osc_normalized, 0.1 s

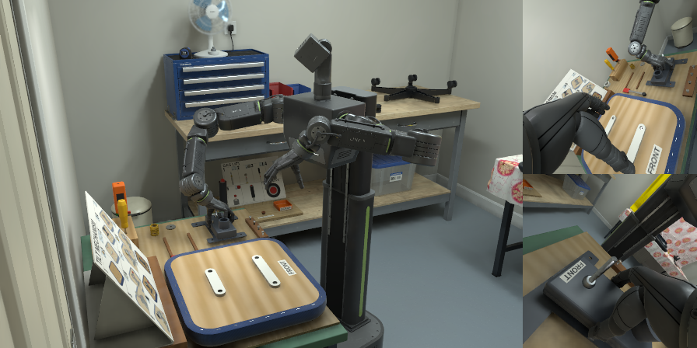R 424 -149 39, 1 5 -100, -97 26 0, 68, tips 13 0 105, 20 81 105, 5 80 105, -8 34 53, -18 33 48. L 431 252 330, 0 0 -100, -71 70 0, 81, tips 13 10 103, 18 -89 104, 3 -90 105, -11 -90 102, -24 -88 86. Base. Camera 1274 1292 890, -55 -75 -36, -81 59 -1

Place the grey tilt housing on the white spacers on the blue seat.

[-0.001, 0.001, 0.017, 0.000, 0.000, 0.000, -0.31, 0.000, 0.000, 0.000, 0.000, 0.000, 0.000, 0.000, 0.000, 0.000, 0.000, 0.000, 0.000, 0.000, 0.000, 0.000, 0.000, 0.000, 0.000, 0.000, 0.000, 0.000, -1.00, 0.000, 0.000, 0.000, 0.000, 0.000, 0.000, 0.000, 0.000, 0.000, 0.000, 0.000, 0.000, 0.000, 0.000, 0.000, 0.000, 0.000, 0.000]
